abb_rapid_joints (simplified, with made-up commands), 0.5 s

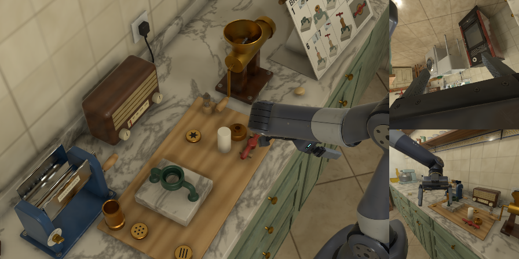R joints 0 11 108 -41 90 -50, 300 -145 241, -37 -66 -66, 88 -48 -1, 110. Torso joints 541. Base. Camera -44 668 1296, 45 -46 -77, -76 -65 -5
MoveAbsJ [-0.3,11.5,107.9,-41.0,89.9,-49.8], v10, fine, tool0;
g_MoveTo 110.0;
Set_torso [541.2];
Set_base [0.0,0.0,0.0];

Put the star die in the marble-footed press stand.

MoveAbsJ [-0.3,11.5,107.9,-40.9,90.0,-49.8], v100, fine, tool0;
Set_base [25.0,-44.0,6.8];
